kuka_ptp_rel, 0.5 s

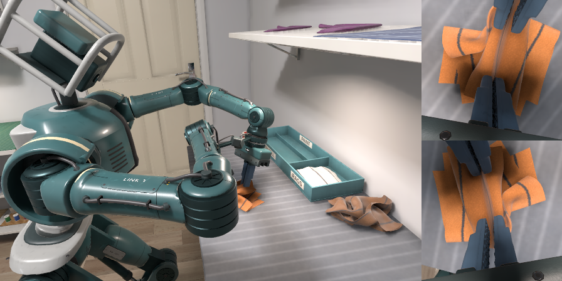R joints 92 29 -91 121 73 -81 69, 407 -29 51, 31 15 -94, 41 -91 -1, 8. L joints 99 10 -106 69 122 -83 -101, 477 1 43, -28 -14 -95, -42 91 0, 2. Torso joints 267. Base. Camera 303 -709 498, 10 92 -39, 99 -13 -7

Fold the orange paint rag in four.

R: PTP_REL {A1 2.05, A2 0.38, A3 2.34, A4 0.59, A5 3.29, A6 -1.93, A7 -0.31}
R: GRIP(23.5)
L: PTP_REL {A1 1.51, A2 -0.10, A3 1.63, A4 -1.46, A5 0.68, A6 -2.84, A7 -0.21}
L: GRIP(24.2)
